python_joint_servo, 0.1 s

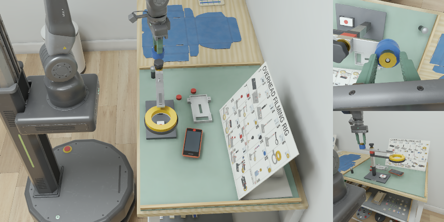R joints -20 15 102 0 63 5, 423 63 302, 0 0 -100, -25 97 0, 38. Torso joints 483. Base. Camera 411 -1125 1285, 2 66 -75, 100 -4 -1
arm.servo_j([-0.349, 0.262, 1.775, 0.001, 1.103, 0.092])
arm.gripper.move(0.038)
torso.move(0.483)
base.move(0.000, 0.000, 0.000)

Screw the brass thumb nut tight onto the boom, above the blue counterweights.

arm.servo_j([-0.347, 0.263, 1.776, 0.003, 1.102, -0.004])
arm.gripper.move(0.000)
